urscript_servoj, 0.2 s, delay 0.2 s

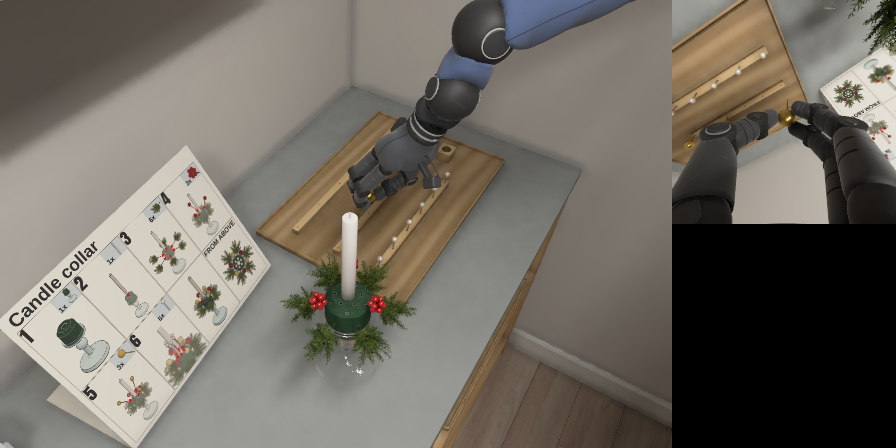R joints 93 65 -118 111 -43 -20 70, 757 -420 195, 42 9 -90, 45 84 29, 14, tips 0 -18 177, 15 19 178, -15 17 178. Torso joints 920. Base. Camera 400 226 898, 38 -57 -73, -83 -56 0
servoj([1.6292, 1.1378, -2.0655, 1.9408, -0.7515, -0.3558, 1.2146])
rq_move(232)
set_thumb([0.000, -0.018, 0.177])
set_index([0.015, 0.019, 0.178])
set_middle([-0.015, 0.017, 0.178])
set_torso([0.920])
set_base([0.000, 0.000, 0.0000])

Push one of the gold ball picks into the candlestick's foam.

servoj([1.6013, 1.3158, -2.0450, 2.1539, -0.5089, -0.3514, 1.1850])
rq_move(255)
set_thumb([0.000, -0.015, 0.175])
set_index([0.015, 0.015, 0.177])
set_middle([-0.015, 0.014, 0.177])
set_base([0.000, 0.000, 0.0001])
